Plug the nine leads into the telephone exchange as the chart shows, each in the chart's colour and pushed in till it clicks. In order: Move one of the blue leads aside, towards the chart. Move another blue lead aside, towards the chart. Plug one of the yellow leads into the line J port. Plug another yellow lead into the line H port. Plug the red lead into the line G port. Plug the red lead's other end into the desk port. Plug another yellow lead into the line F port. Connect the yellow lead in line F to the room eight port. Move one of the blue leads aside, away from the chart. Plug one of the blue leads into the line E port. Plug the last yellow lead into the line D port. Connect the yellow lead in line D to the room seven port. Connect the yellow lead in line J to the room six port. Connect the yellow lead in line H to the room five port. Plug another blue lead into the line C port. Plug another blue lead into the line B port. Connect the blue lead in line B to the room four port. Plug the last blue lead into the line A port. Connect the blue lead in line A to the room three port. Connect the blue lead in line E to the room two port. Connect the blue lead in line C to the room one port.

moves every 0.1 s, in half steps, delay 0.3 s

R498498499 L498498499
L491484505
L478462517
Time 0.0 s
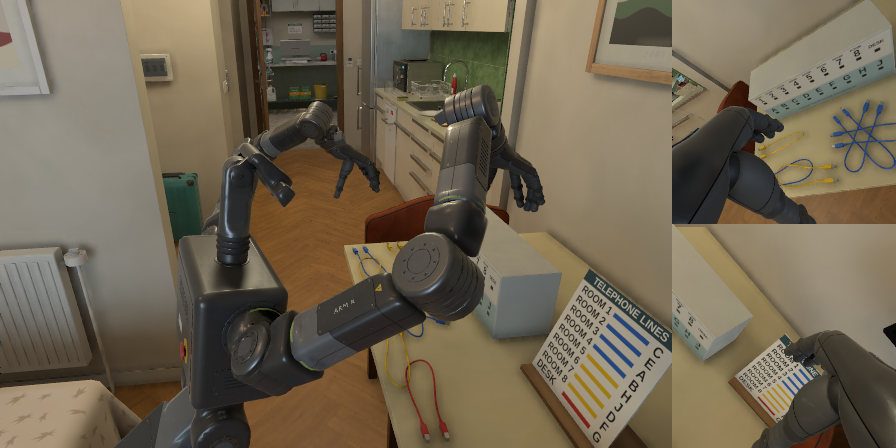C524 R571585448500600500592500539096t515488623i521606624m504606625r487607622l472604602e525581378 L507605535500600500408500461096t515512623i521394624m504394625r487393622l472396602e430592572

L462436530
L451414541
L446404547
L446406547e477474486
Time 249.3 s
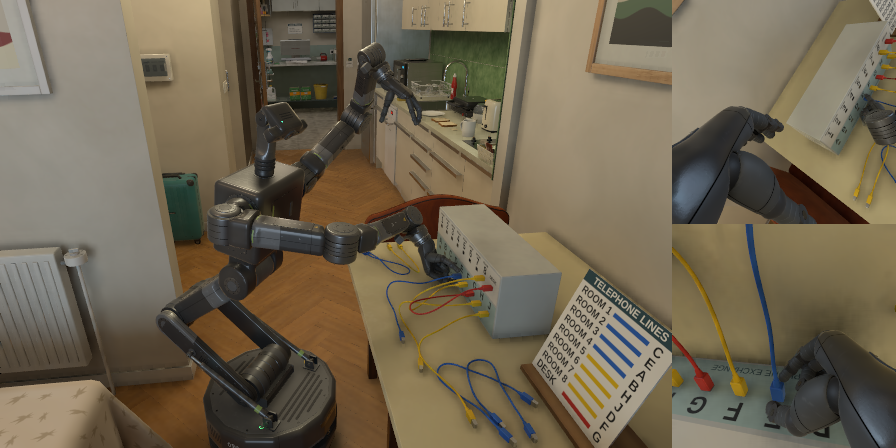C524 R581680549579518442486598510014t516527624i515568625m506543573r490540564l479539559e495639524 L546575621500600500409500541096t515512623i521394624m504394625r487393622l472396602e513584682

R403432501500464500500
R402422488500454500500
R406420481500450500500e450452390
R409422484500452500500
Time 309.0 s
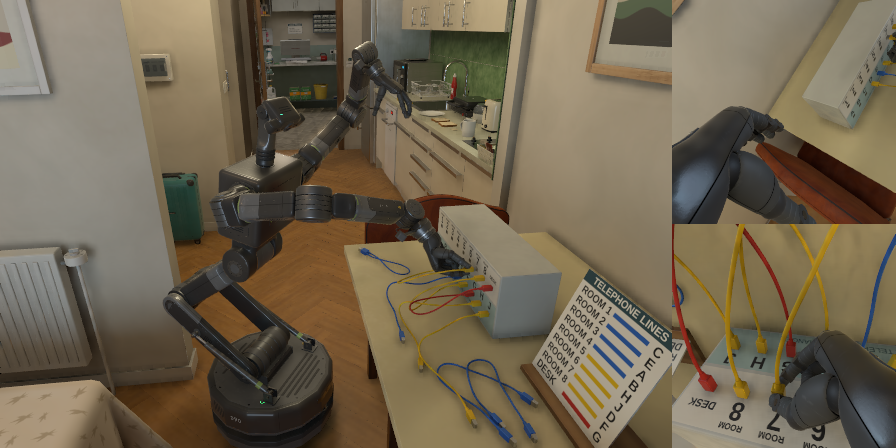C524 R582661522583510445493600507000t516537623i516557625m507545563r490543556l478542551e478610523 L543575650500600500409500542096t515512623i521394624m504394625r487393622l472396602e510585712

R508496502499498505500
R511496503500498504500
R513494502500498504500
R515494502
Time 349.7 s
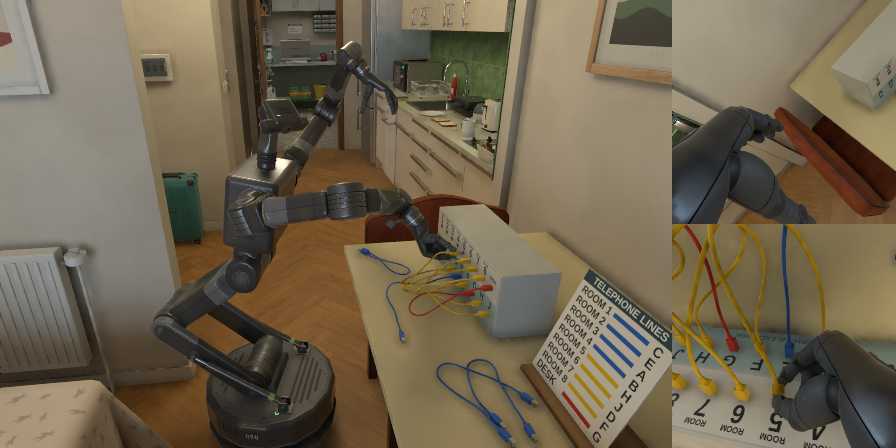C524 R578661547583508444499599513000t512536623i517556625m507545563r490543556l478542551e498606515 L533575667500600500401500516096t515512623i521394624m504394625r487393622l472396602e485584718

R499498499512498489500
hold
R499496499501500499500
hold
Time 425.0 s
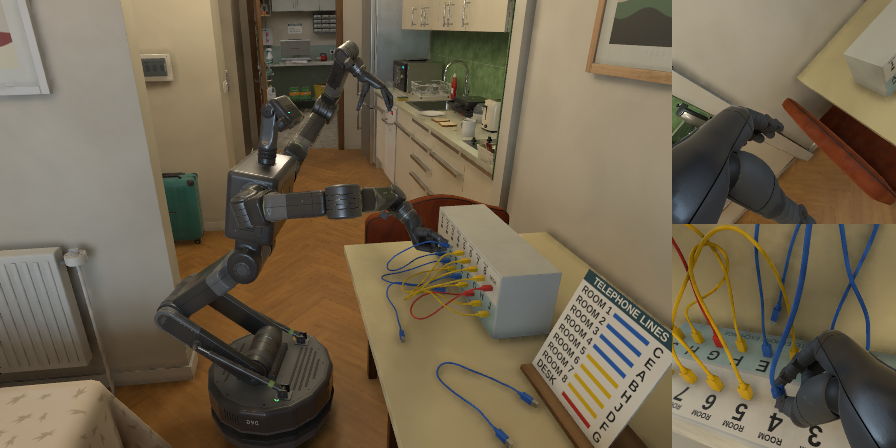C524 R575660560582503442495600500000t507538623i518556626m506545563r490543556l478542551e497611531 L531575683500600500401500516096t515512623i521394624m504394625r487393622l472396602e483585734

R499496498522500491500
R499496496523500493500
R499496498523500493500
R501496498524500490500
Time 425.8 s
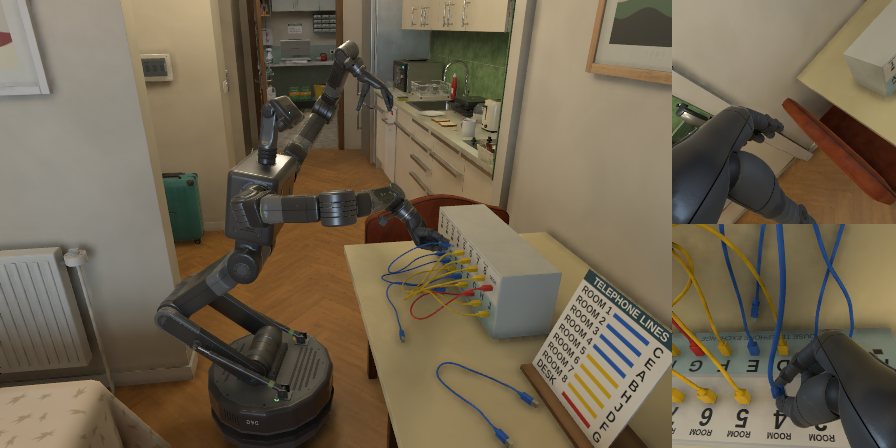C524 R576660560582511444506596529000t507538623i518556626m506545563r490543556l478542551e492613522 L531575683500600500401500516096t515512623i521394624m504394625r487393622l472396602e483585734

R499496496523500493500
R499496496520500492500
R499498498517500493500
R499498498511500495500
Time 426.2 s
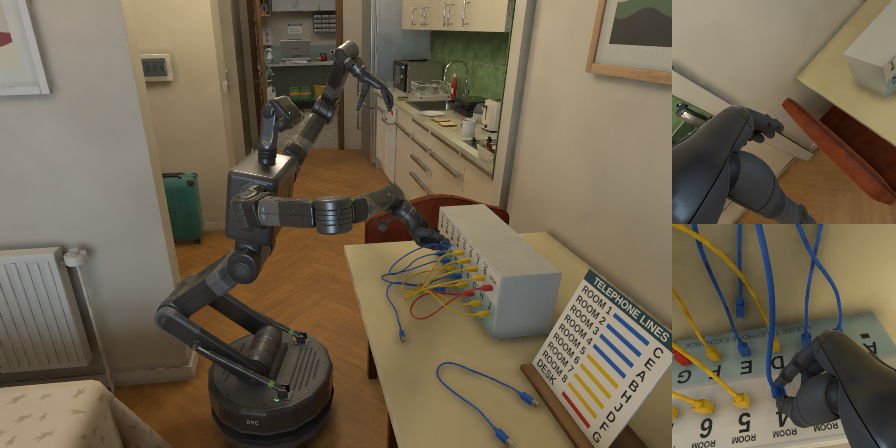C524 R576660560583515446511590542000t507538623i518556626m506545563r490543556l478542551e490615518 L531575683500600500401500516096t515512623i521394624m504394625r487393622l472396602e483585734

R500498500506500498500
R498496499
hold
hold
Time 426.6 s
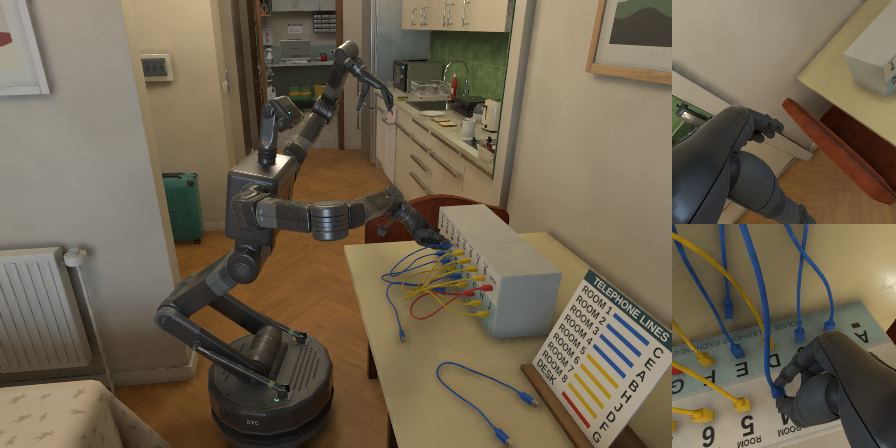C524 R576660559583518448515584552000t507538623i518556626m506545563r490543556l478542551e488618514 L531575683500600500401500516096t515512623i521394624m504394625r487393622l472396602e483585734

hold
hold
R499498496
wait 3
R494500500490500503500
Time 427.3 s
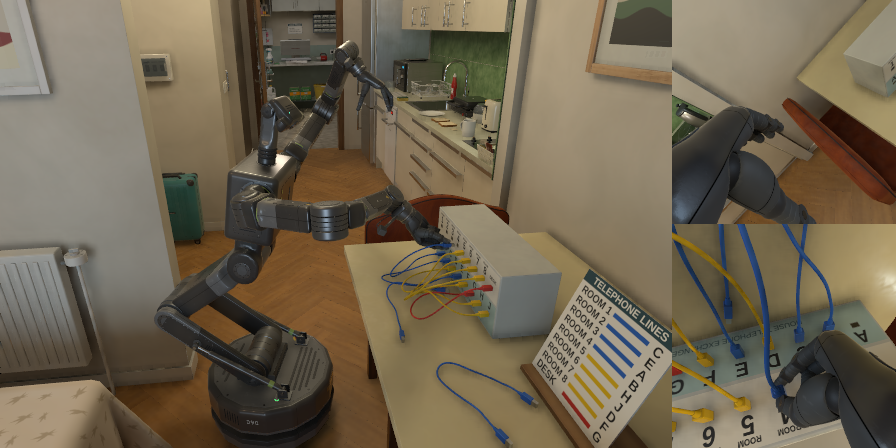C524 R576660559583518448515584552000t507538623i518556626m506545563r490543556l478542551e487618514 L531575683500600500401500516096t515512623i521394624m504394625r487393622l472396602e483585734

R489500499481500506500t514530487
R482500501466500512500
R475502501453500517500e526468544
R475502499445500519500
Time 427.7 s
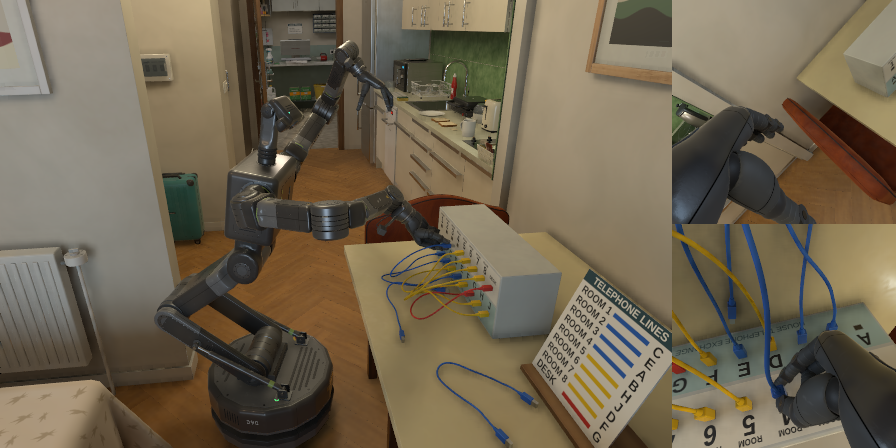C524 R576660559583517447513587548000t507538623i518556626m506545563r490543556l478542551e488617515 L531575683500600500401500516096t515512623i521394624m504394625r487393622l472396602e483585734

R468500499446500521500
R443492497463504516500
R416482492484508509500
R403474490507518504500
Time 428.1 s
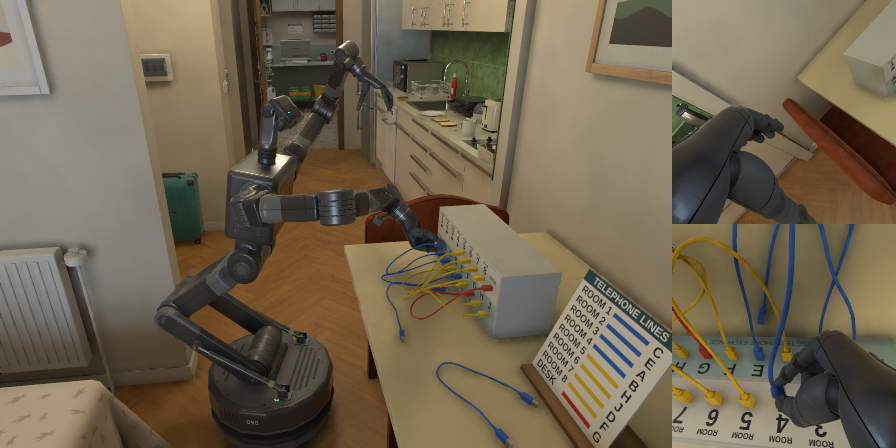C524 R571660559582507443502599515000t508538624i518556626m506545563r490543556l478542551e492612522 L531575683500600500401500516096t515512623i521394624m504394625r487393622l472396602e483585734

R401474493525528499500e475480472
R412476493534536496500e477490474
R426482491542542493500e477498472
R447488478543546491500e474510462
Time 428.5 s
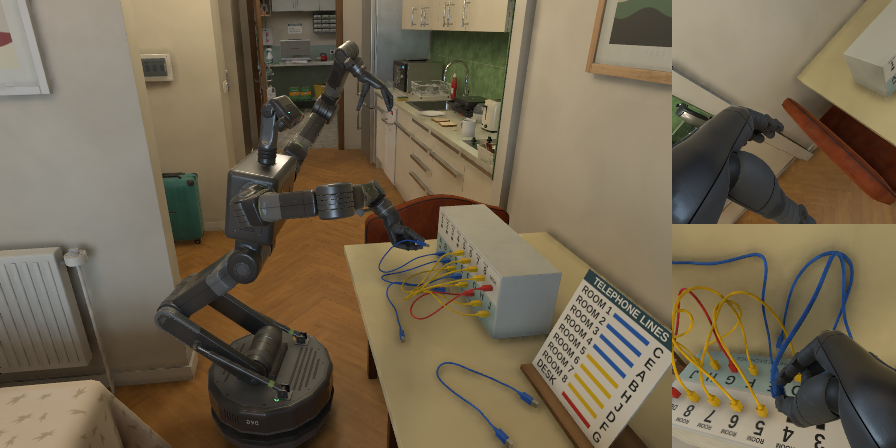C524 R553657558576508436496600508000t508538624i518556626m506545563r490543556l478542551e491608523 L531575683500600500401500516096t515512623i521394624m504394625r487393622l472396602e483585734

R462490464545548488500e465514454
R475494451541546485500e456516446
R482490443540546479500e451516448
R484496442537544478500e449520451
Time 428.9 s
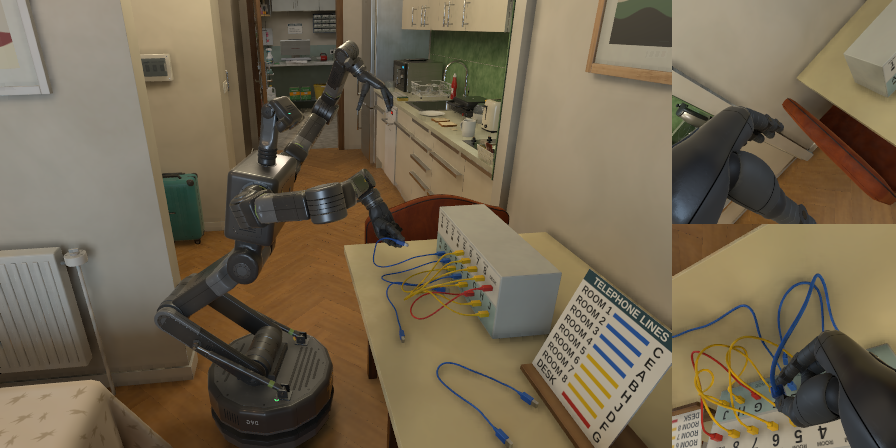C524 R539655554555526421508593536000t508538624i518556626m506545563r490543556l478542551e486607516 L531576683500600500401500516096t515512623i521394624m504394625r487393622l472396602e483585733

R485496444534544475500
R480496448532544474500
R474498449530544470500
R471504452527542466500
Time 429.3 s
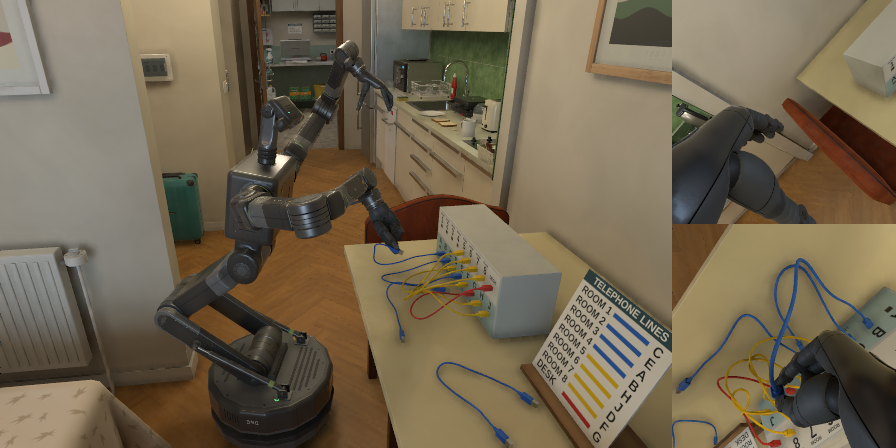C524 R534654542532544416536576554000t508538624i518556626m506545563r490543556l478542551e476610505 L531575683500600500401500516096t515512623i521394624m504394625r487393622l472396602e483585734

R470516457525542465500
R475530466522544464500
R482546476520544463500
R489558485515542462500
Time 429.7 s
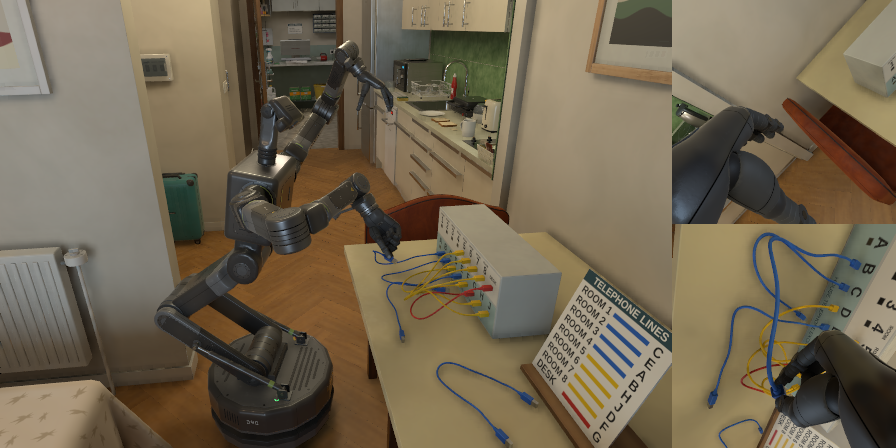C524 R528655532517556419568552551000t508538624i518556626m506545563r490543556l478542551e463616495 L531575683500600500401500516096t515512623i521394624m504394625r487393622l472396602e483585734

R490568488513542460500e496534495
R491582490508538466500e511538503
R491590490506530471500e514546506
R491586490504522478500e512544507
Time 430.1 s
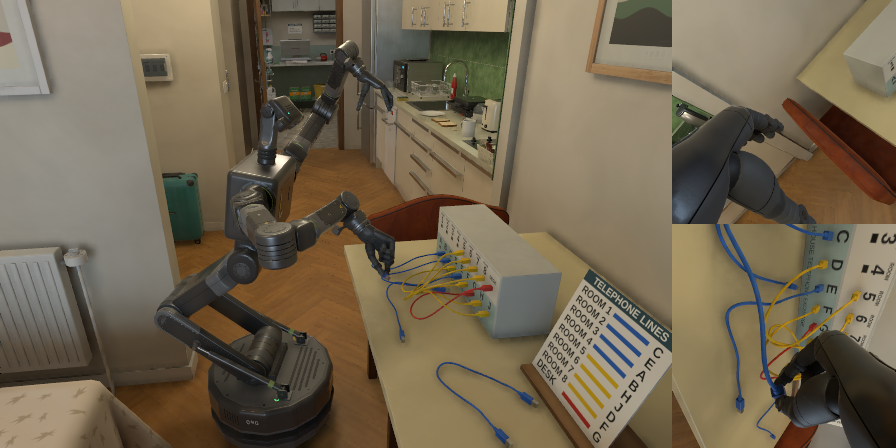C524 R525669526508564424594520526000t508538624i518556626m506545563r490543556l478542551e456625491 L531575683500600500401500516096t515512623i521394624m504394625r487393622l472396602e483585734

R491568492502516485500
R494548494501510489500
R495528497500506494500
R498512499
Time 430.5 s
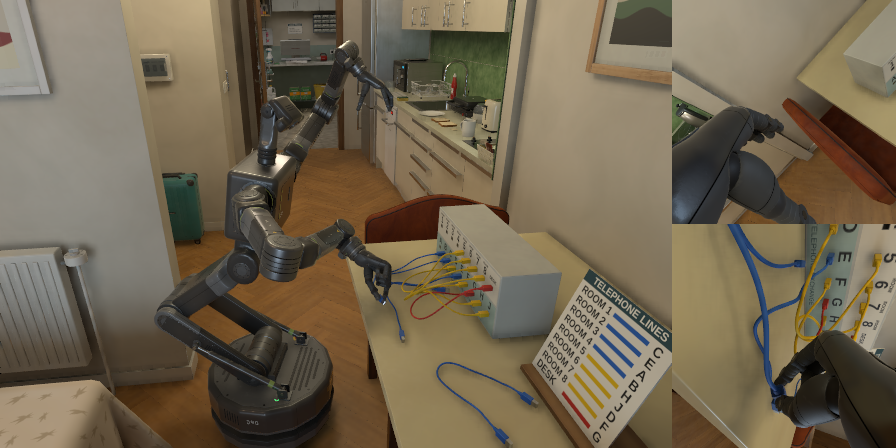C524 R523687524505566425600503509000t508538624i518556626m506545563r490543556l478542551e458634492 L531575683500600500401500516096t515512623i521394624m504394625r487393622l472396602e483585734

hold
hold
hold
hold
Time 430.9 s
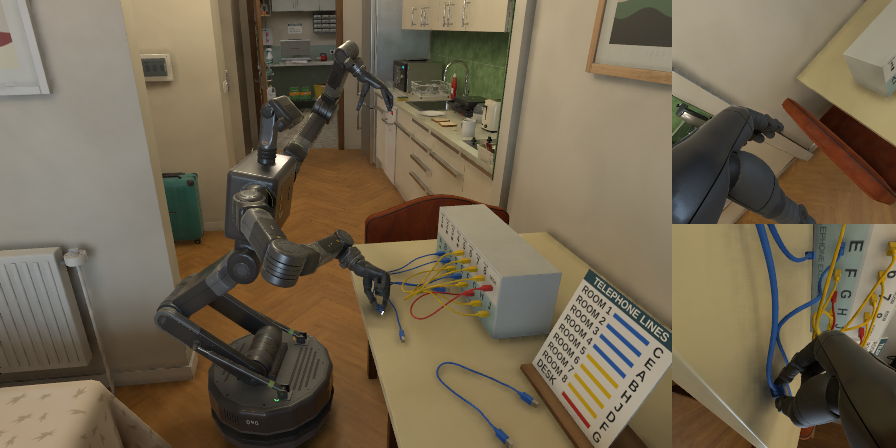C524 R523691524505565425600500506000t508538624i518556626m506545563r490543556l478542551e459636492 L531575683500600500401500516096t515512623i521394624m504394625r487393622l472396602e483585734

Rt511523491i503478490
Rt504508498i501492497
Rt500499500i501500500
Ri501501500
Rt499499500i500501500
Rt500499500i500502500
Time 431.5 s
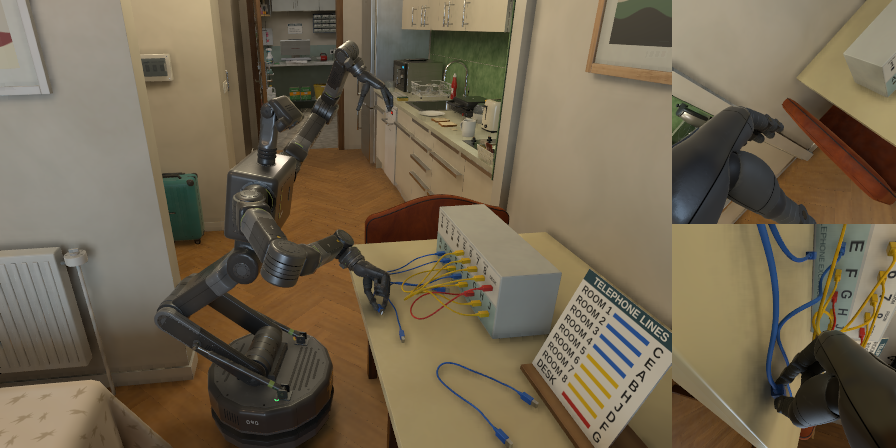C524 R523691524505565425600500506000t509537624i517557626m506545563r490543556l478542551e459636492 L531575683500600500401500516096t515512623i521394624m504394625r487393622l472396602e483585734

Rt502495500i500505500m500500502r500499501l500499501
Rt505489499i499512499m500498504r500499502
Rt506485500i498519499m500499507r500500505l501498505
Ri498517498m500500504r500499504l501499504
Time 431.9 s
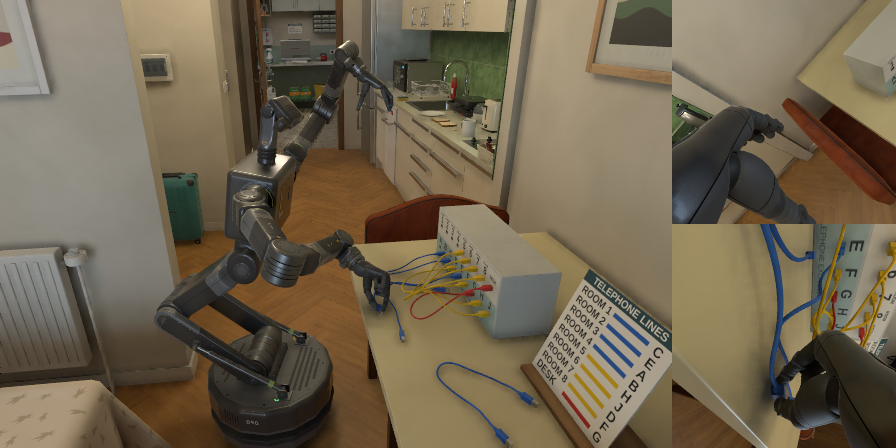C524 R522691524504565425600500506003t508534624i517559626m506545563r490542556l478541551e459636492 L531575683500600500401500516096t515512623i521394624m504394625r487393622l472396602e483585734

Ri499507500m500500506r500499507l501498504
Rt501497500i499500500m500500505l500499504
R498494501t501499500i500497501r500499504l500500504
R498476501502500499500r500500502
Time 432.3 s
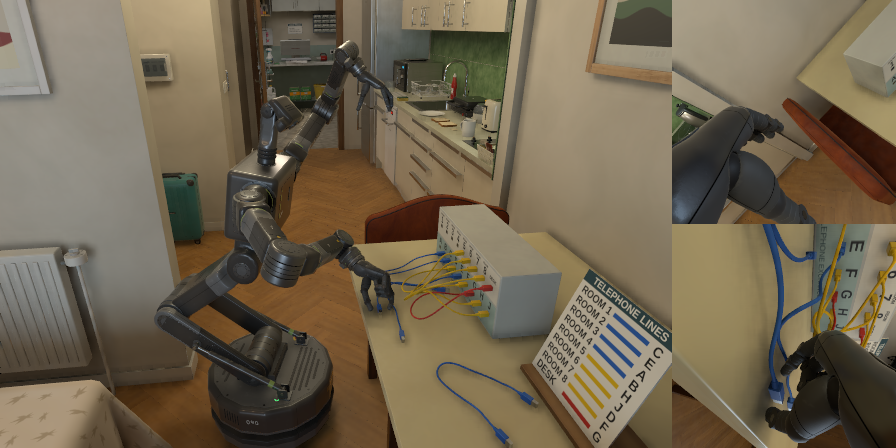C524 R523691524505565425600500506026t514520624i515577624m506544569r490541561l479540555e459636492 L531575683500600500401500516096t515512623i521394624m504394625r487393622l472396602e483585734

R498456499506500500500
R499446496521500500500
R498442494538500501500t500502500i500498500
R498446494545500503500t500504500i500495500
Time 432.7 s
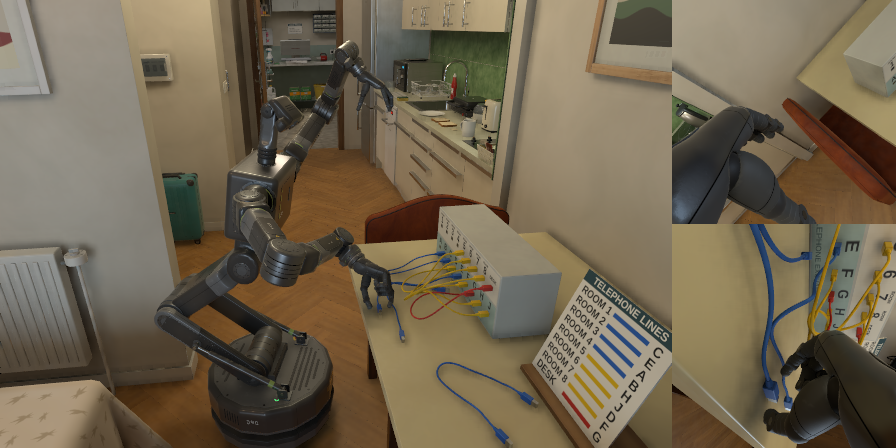C524 R522688524505566425600500506026t515518624i515575625m506543574r490540566l478539559e459636492 L531575683500600500401500516096t515512623i521394624m504394625r487393622l472396602e483585734

R498452494543500504500t500504500
R499466496534500502500t500504500i500495500
R499478496523500499500t500504500i499495500
R499488498
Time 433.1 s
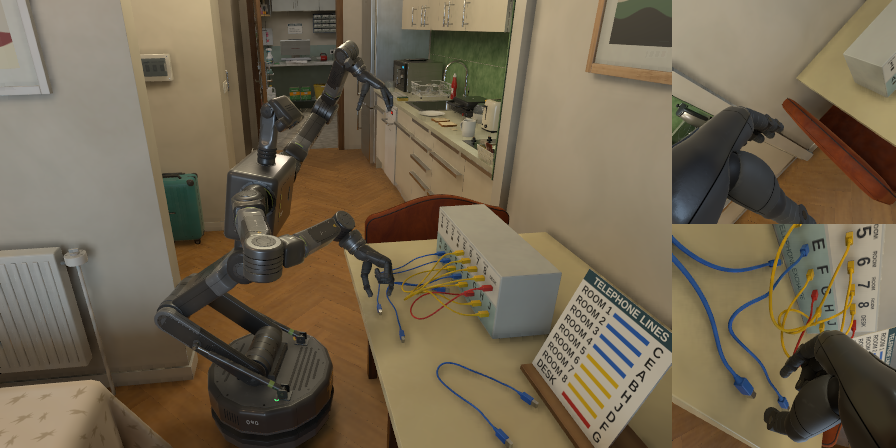C524 R522678524503584445600500506022t515521624i515572625m506543574r490540566l478539560e448630488 L531575683500600500401500516096t515512623i521394624m504394625r487393622l472396602e483585734

R498494501502500501500t501500500i500499500
Rt500507499i501492498m500500499r500500499l501500499
R500498500500500500500t500501500i500499500m500500501r500500501l501500500
Rt500503499i500496499m500500501r500499500
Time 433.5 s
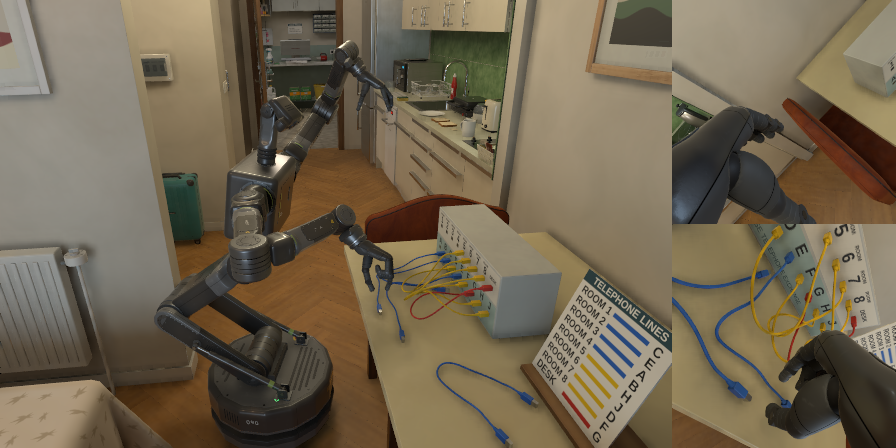C524 R522674524503591458600500506016t515525624i515568625m506543574r490540566l478539560e440629487 L531575683500600500401500516096t515512623i521394624m504394625r487393622l472396602e483585734

R498500501498500499500t500500501i500501501r500500501
R499512502489502499500t500501500i500498500
R498524507479502500500t500509498i501491498m500500498r500500498l500500499e533500506
R499534509470502499500t500502500i500499500m500501500r500500499l500499500
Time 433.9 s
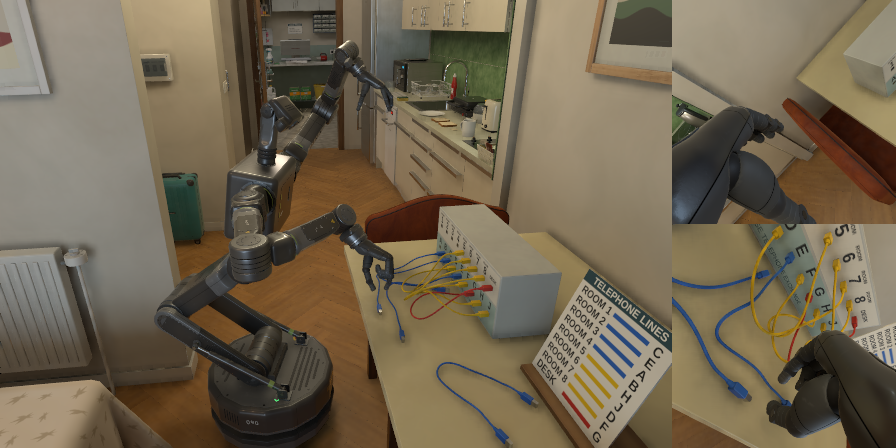C524 R522674524503590457600500506011t515528624i515564625m506543574r490540566l479539559e441629487 L531575683500600500401500516096t515512623i521394624m504394625r487393622l472396602e483585734

R500538508463502497500t501509498i501493498m500500498r500500498l500500499
R500544506464502499500t500496501i499505501m500500501r500500501l500500501
R498542507468502499500
R497540505477502499500
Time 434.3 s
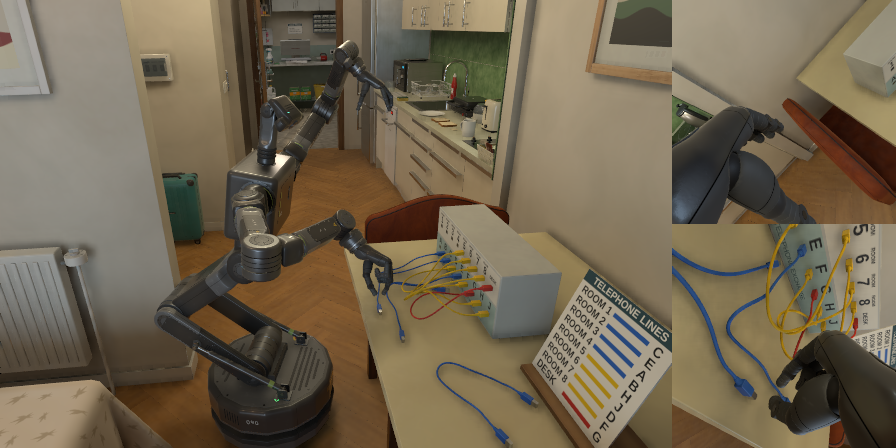C524 R523681524503580440600500505004t515533623i516560624m506544573r490540565l479539559e450631489 L531575683500600500401500516096t515512623i521394624m504394625r487393622l472396602e483585734

R499534502483500499500t500498501
R498524501491500499500
R498514501496500499500
R498506501
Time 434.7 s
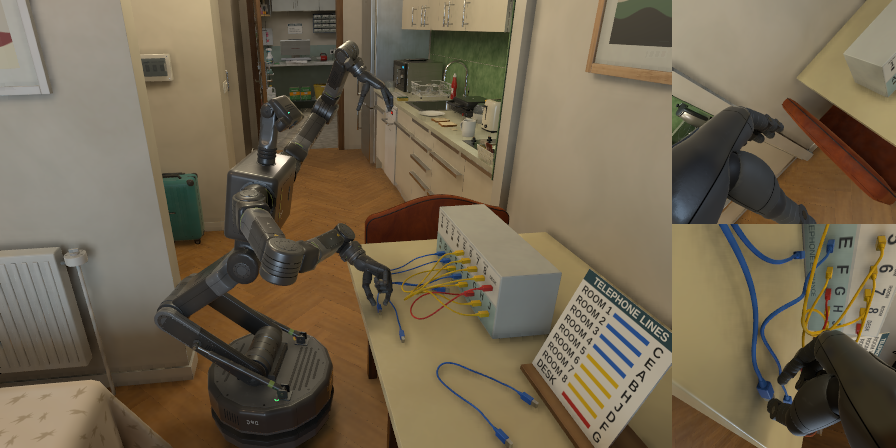C524 R523689525503567426600500504009t515529624i515563625m506544574r490540566l479539560e459636493 L531575683500600500401500516096t515512623i521394624m504394625r487393622l472396602e483585734

hold
hold
Rt500504500i500499501
Rt500506500i500497501
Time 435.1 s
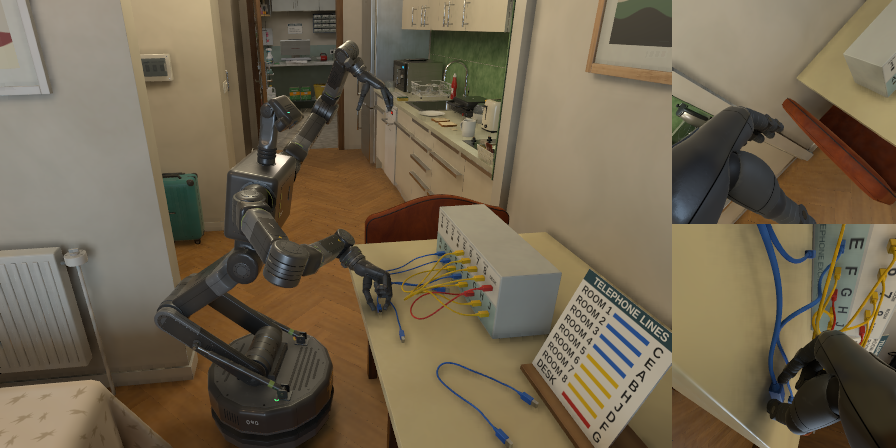C524 R523691525503566425600500504009t515529625i515563625m506544574r490540566l479539560e460637493 L531575683500600500401500516096t515512623i521394624m504394625r487393622l472396602e483585734

Ri501495500
Rt500505500i501493500
Rt500505500i501493500
Rt500505498i500494498
Rt501515494i502485493m500500497r500500498l500500498
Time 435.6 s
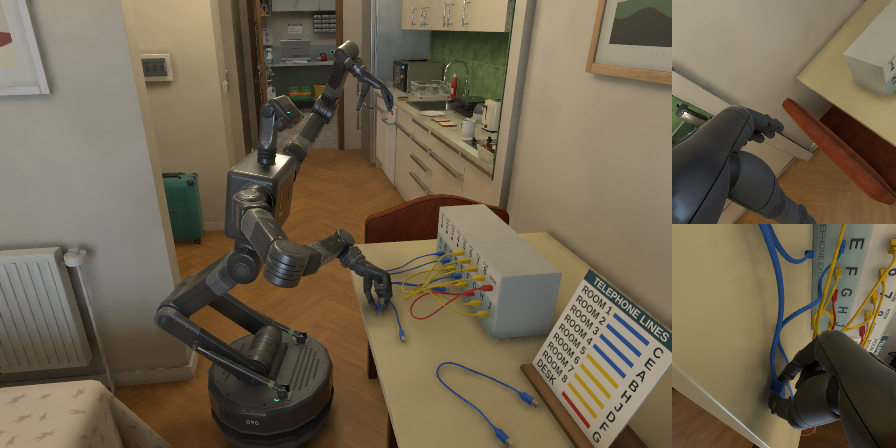C524 R523691525503566425600500504003t515535625i516560626m506543574r490540566l479539560e460637493 L531575683500600500401500516096t515512623i521394624m504394625r487393622l472396602e483585734

Rt503525489i505477488r500500497l501500497
Rt503527488i505475488m500500497
Rm500500497r500500497l501501497
Rm500500497r500500497
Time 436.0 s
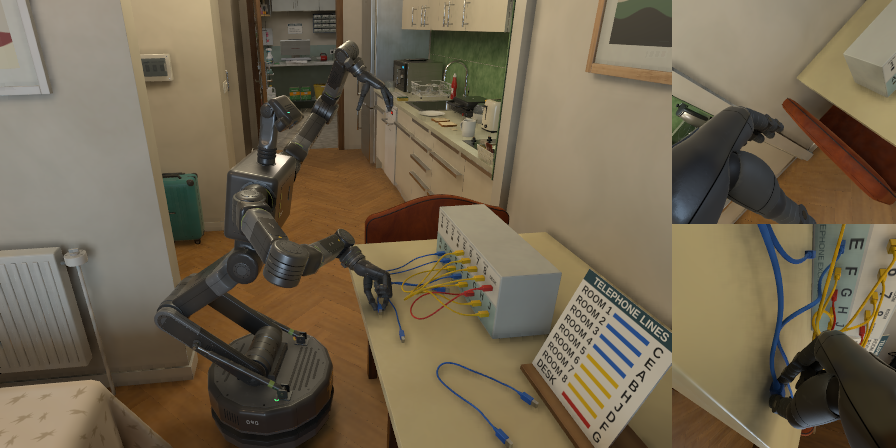C524 R523691525503566425600500504000t515536624i516557625m506544573r490540565l479539559e460637493 L531575683500600500401500516096t515512623i521394624m504394625r487393622l472396602e483585734

Rm500500497l500500498
Rm500500497r500500497l500500498
hold
Rt504525489m500500497r500501497l500501498
hold
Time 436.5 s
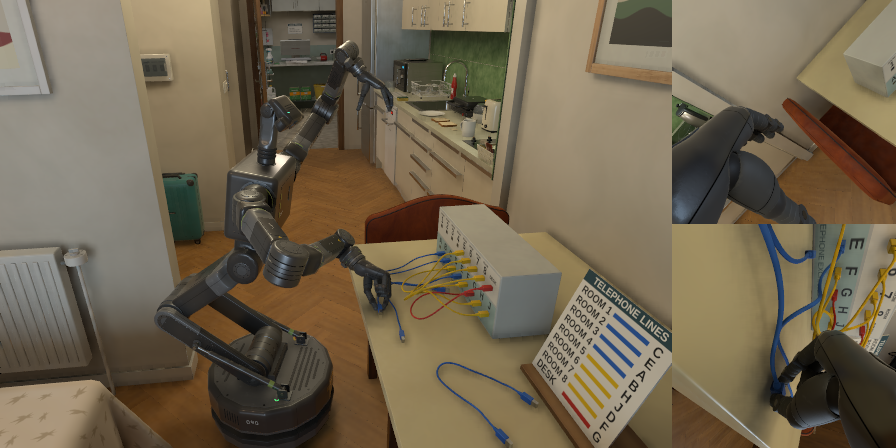C524 R523691525503566425600500504000t515537624i516558625m507544568r490540561l479540555e460637493 L531575683500600500401500516096t515512623i521394624m504394625r487393622l472396602e483585734

R499498502m500500497l500501498
Rr499501498
R498498501
Rm500501499r500501499l500501499e502494499
hold
R501482502t504527488i505473487m500501499r500502499
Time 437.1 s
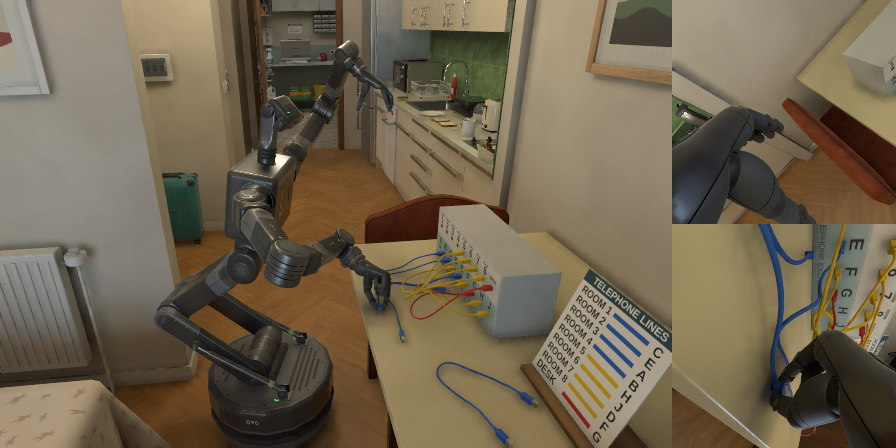C524 R523691525503566425600500504000t515537624i516557625m507544564r490541557l478541552e461637493 L531575683500600500401500516096t515512623i521394624m504394625r487393622l472396602e483585734

R502458506
R505430509499494504500t504528487
R507406510497482518500
R507402510496472528500e485444492
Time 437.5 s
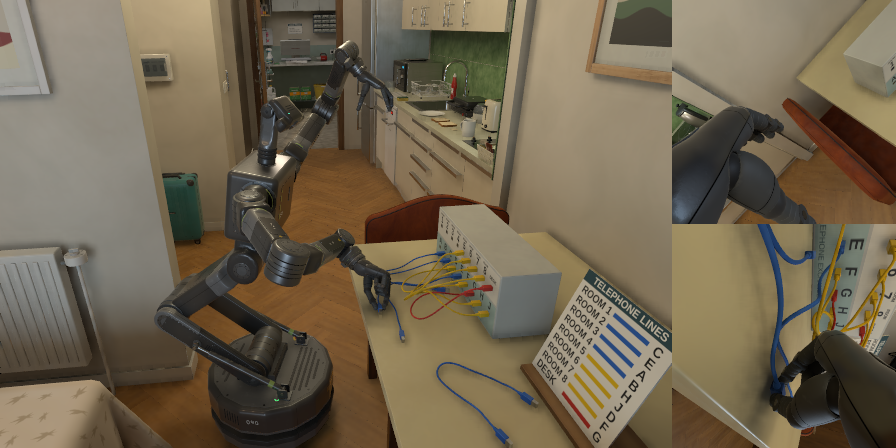C524 R523690525503566425600500504000t515537624i516557625m507545563r490542556l478542551e461636493 L531575683500600500401500516096t515512623i521394624m504394625r487393622l472396602e483585734

R507412510495464533500e484446495
R507424510492460536500e489454499
R505432509488460537500
R509442514486460536500
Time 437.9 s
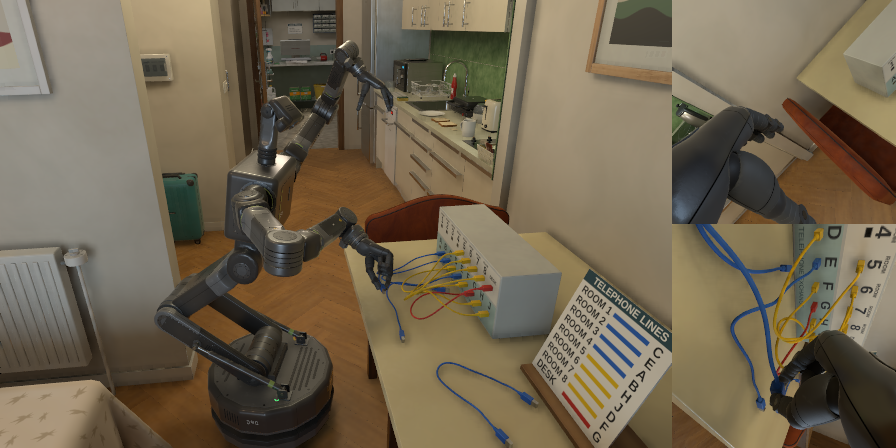C524 R524673527504565424598512516000t515537624i517558625m507545563r490543555l478542551e459627492 L531575683500600500401500516096t515512623i521394624m504394625r487393622l472396602e483585734

R516454524483460534500
R523468535481460533500
R526486542478462532500
R524496545478462530500
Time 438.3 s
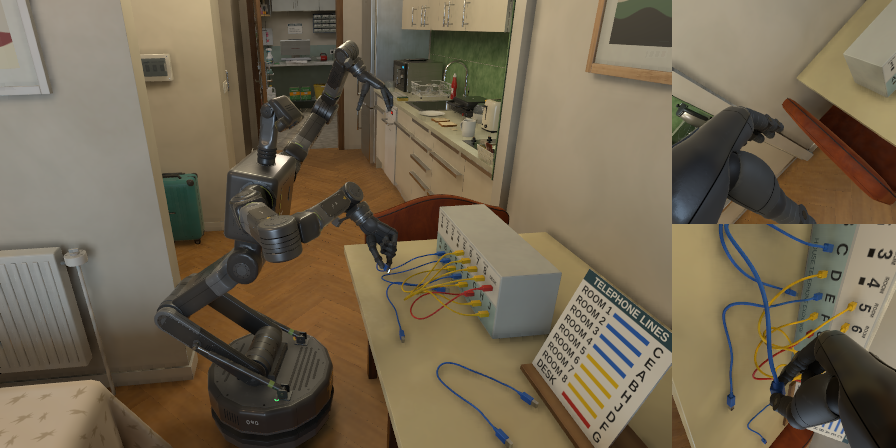C524 R527658529510561421583538541000t515537624i517558625m507545563r490543555l478542551e459619493 L531575683500600500401500516096t515512623i521394624m504394625r487393622l472396602e483585734

R521500548475460529500
R515502550472460525500e551474543
R511502551472460523500e547474544
R508500552469460522500t505527488i505472486e548484546
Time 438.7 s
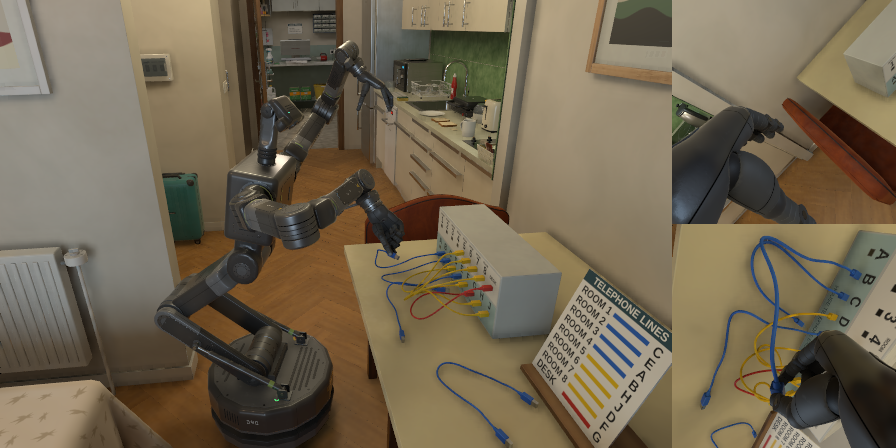C524 R533654539522551417553566554000t515537624i517558625m507545563r490543555l478542551e473613502 L531576683500600500401500516096t515512623i521394624m504394625r487393622l472396602e483585734

R508500552469460520500e546486549
R515504548465460517500e542484550
R529502539464460513500
R541504525464460511500
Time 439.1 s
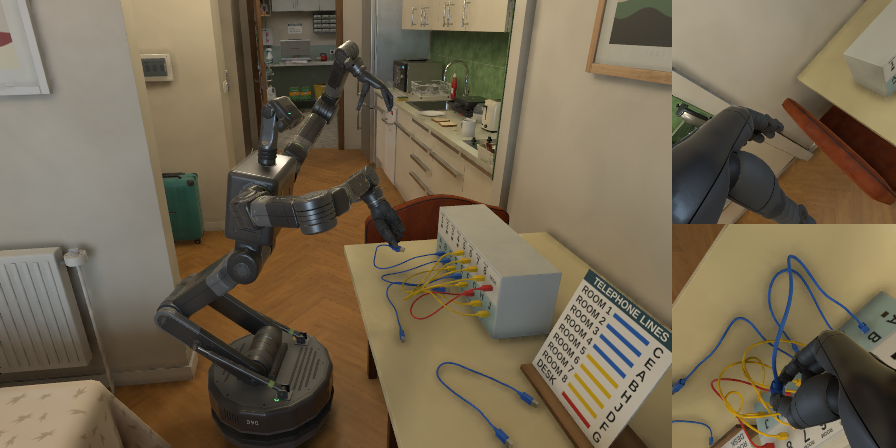C524 R537654550540537416523584548000t515537624i516558625m507545563r490543555l478542551e483608512 L531575683500600500401500516096t515512623i521394624m504394625r487393622l472396602e483585733

R553506509466460511500
R563508500464460507500
R570512497461458503500
R580518501469466501500
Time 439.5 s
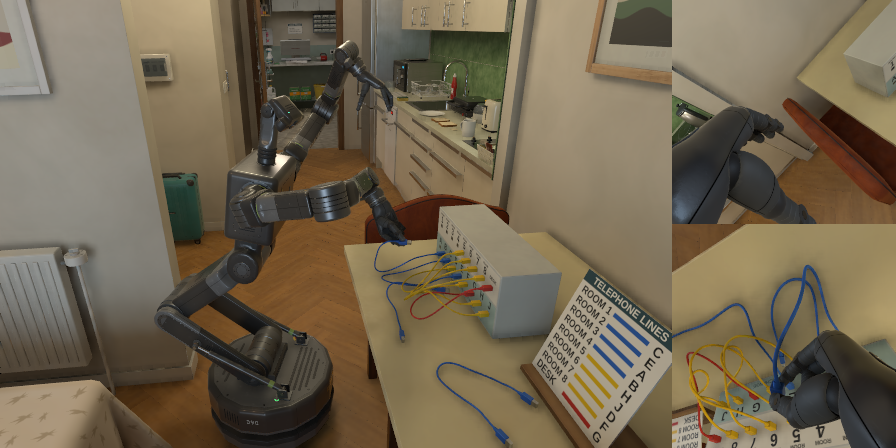C524 R545655558561521423503596528000t516537624i516558625m507545563r490543555l478542551e490606521 L531576683500600500401500516096t515512623i521394624m504394625r487393622l472396602e483585734

R591522503479476500500
R585520505489486499500
R562514506e520510530
R534506502
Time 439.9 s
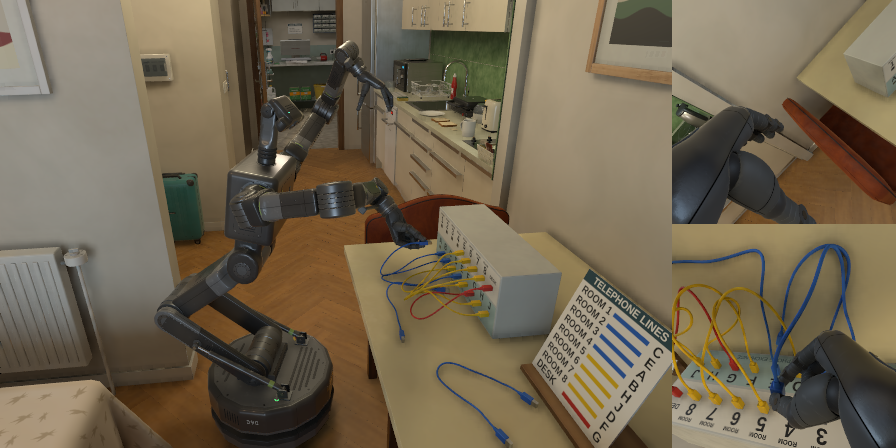C524 R560657558578506437496600505000t516537624i516558625m507545563r490543555l478542551e493608525 L531575683500600500401500516096t515512623i521394624m504394625r487393622l472396602e483585734

R512500498
hold
hold
R498500499500500500500
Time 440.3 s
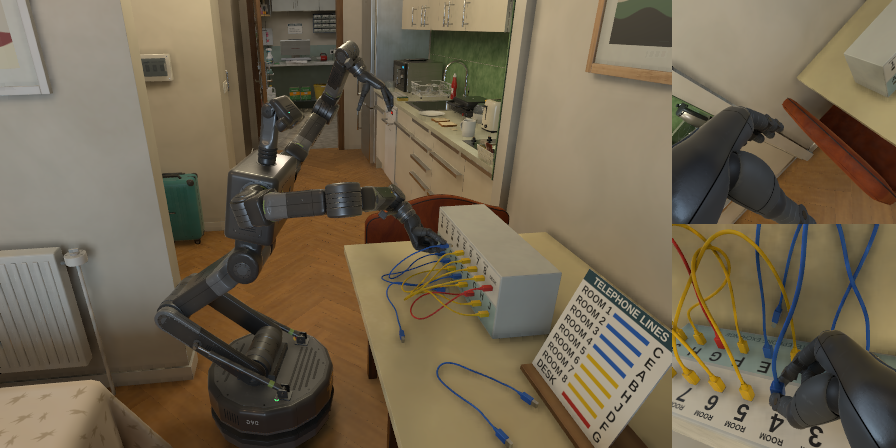C524 R575660560581503442496600499000t516537624i516558625m507545563r490543555l478542551e497610531 L531576683500600500401500516096t515512623i521394624m504394625r487393622l472396602e483585734

hold
R500498500
R504498501502500501500
R507500502505500503500
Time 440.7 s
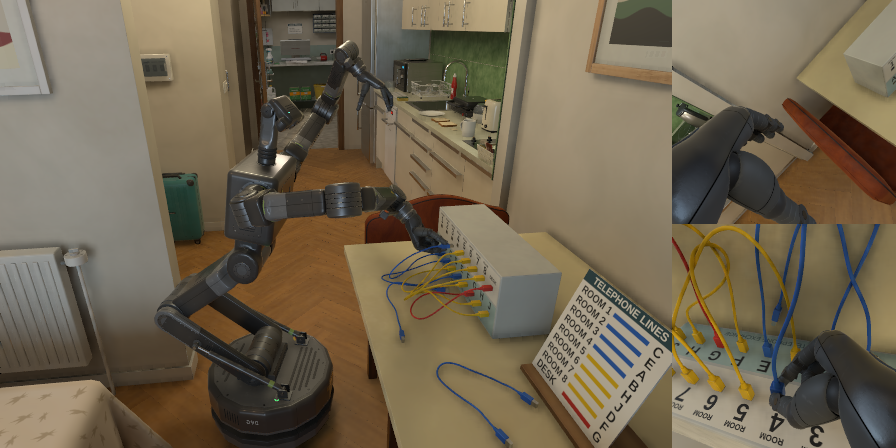C524 R575660560581503442496600500000t516537624i516558625m507545563r490543555l478542551e497611531 L531575683500600500401500516096t515512623i521394624m504394625r487393622l472396602e483585734

R509500501
R510498499
R508498500
R506498500
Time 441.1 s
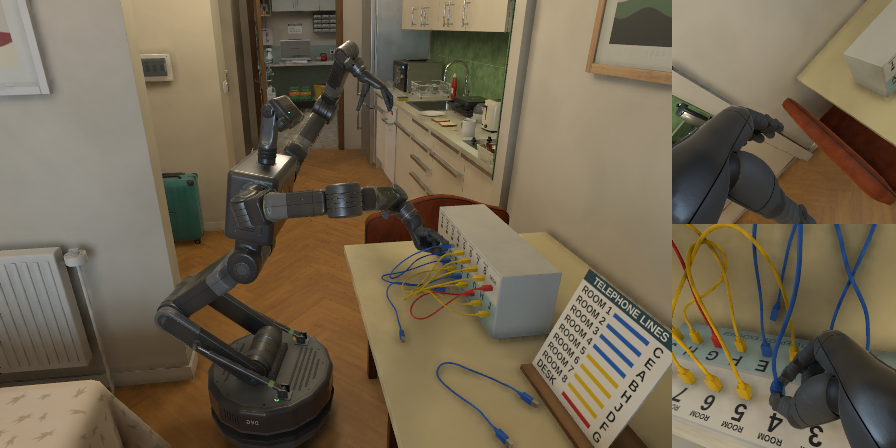C524 R576661560581505442495600501000t516537624i516558625m507545563r490543555l478542551e498611531 L531575683500600500401500516096t515512623i521394624m504394625r487393622l472396602e483585734

R506496500
R504496499
hold
hold
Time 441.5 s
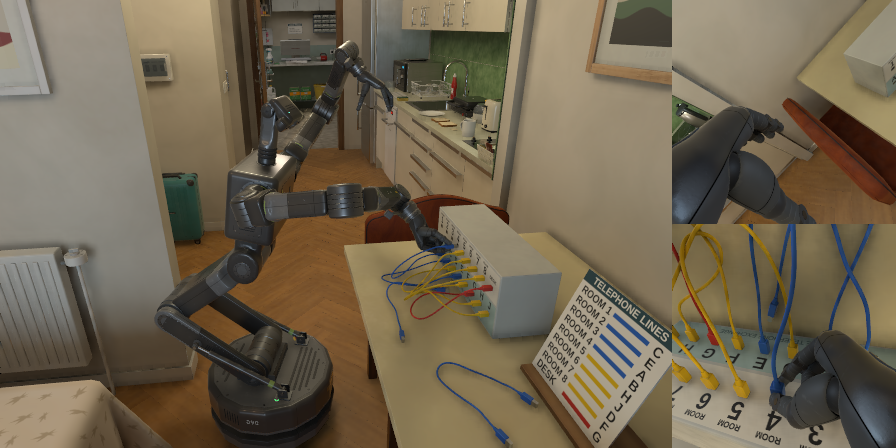C524 R578661560581505442494600501000t516537624i516558625m507545563r490543555l478542551e498612533 L531575683500600500401500516096t515512623i521394624m504394625r487393622l472396602e483585734

hold
hold
R504496499499498504500t504535481i508465479
R508494500499498509500t504537480i508463478
R510494499499500509500t504537479i508463477
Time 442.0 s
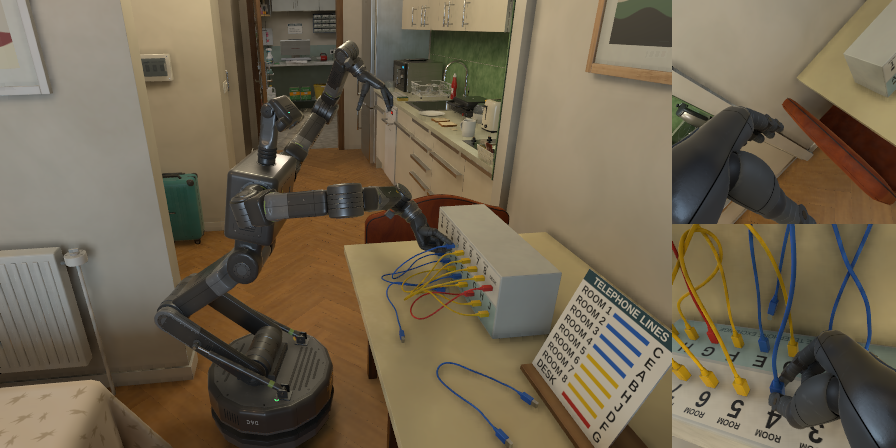C524 R579661560581505442494600501000t517537624i516558625m507545563r490543555l478542551e498612533 L531575683500600500401500516096t515512623i521394624m504394625r487393622l472396602e483585734

R511494501500500508500
R511496501500500506500
R513496500500500506500
R516496499499498504500
